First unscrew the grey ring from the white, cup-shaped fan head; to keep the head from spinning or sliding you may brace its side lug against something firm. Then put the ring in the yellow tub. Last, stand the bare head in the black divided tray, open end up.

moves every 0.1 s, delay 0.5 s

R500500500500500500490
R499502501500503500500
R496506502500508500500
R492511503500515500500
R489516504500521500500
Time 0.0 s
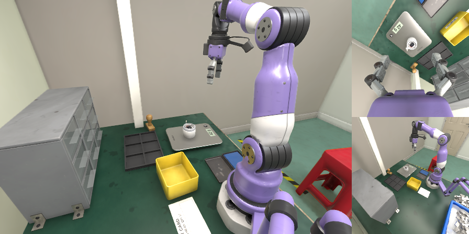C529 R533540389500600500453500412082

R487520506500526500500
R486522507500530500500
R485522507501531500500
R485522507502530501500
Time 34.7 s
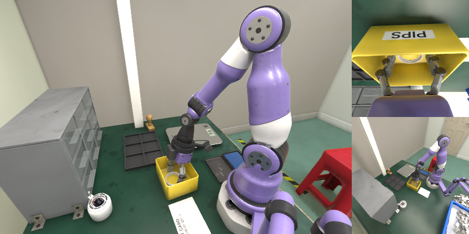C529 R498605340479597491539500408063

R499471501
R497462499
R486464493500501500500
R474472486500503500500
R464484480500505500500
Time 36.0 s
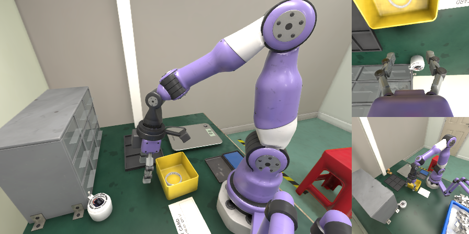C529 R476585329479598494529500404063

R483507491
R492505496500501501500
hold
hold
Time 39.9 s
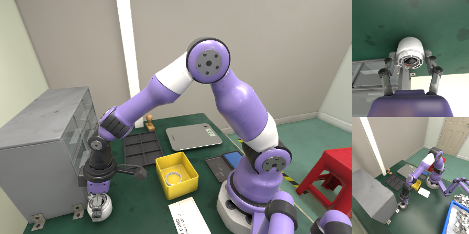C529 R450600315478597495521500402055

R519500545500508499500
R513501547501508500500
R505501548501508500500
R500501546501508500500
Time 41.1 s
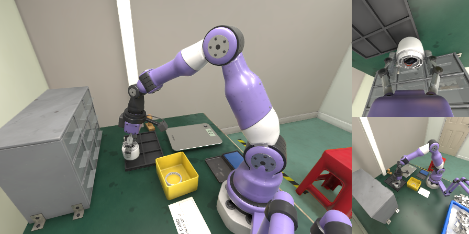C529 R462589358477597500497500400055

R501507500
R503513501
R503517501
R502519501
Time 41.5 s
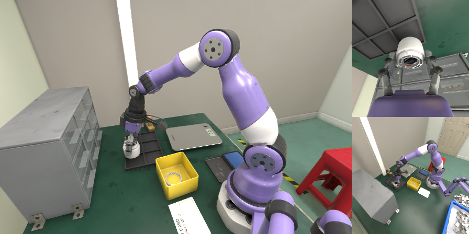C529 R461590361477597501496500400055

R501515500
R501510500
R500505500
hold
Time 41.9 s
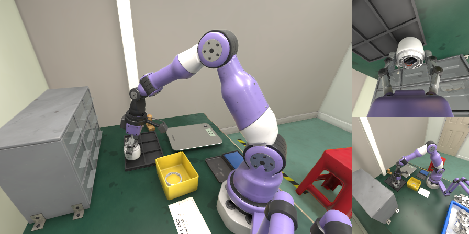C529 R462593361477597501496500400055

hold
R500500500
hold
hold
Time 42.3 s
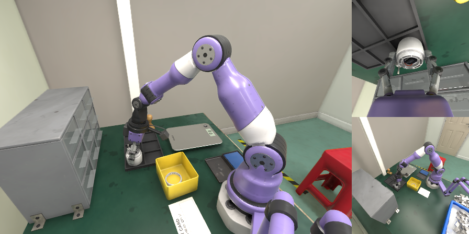C529 R462600361477597501496500400055

hold
R500500500500500500519
hold
hold
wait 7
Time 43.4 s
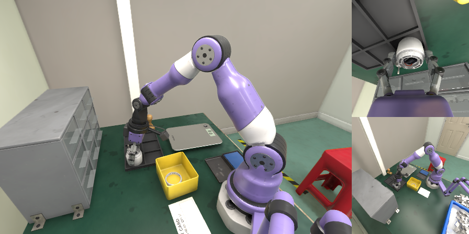C529 R462600361477597501496500400066

R500493500
R501483500
R502470499
R504461497
R507457496
R509459496
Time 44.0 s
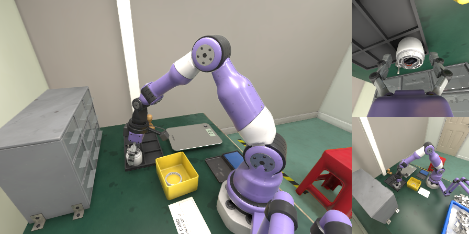C529 R463600361477597501496500400074

R508468496
R505479497
R502490498
hold
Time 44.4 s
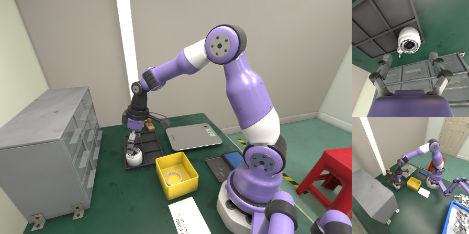C529 R464585360477597501496500400074

R500500500
hold
hold
hold
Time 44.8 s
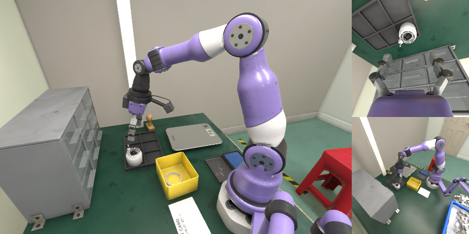C529 R467573359477597501495500400074

hold
hold
hold
hold
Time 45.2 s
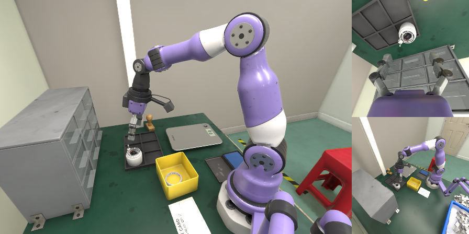C529 R467573359477597501496500400074

hold
hold
hold
hold
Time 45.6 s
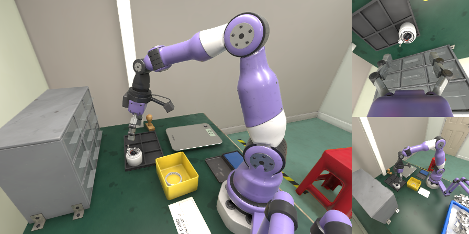C529 R467573359477597501496500400074

done
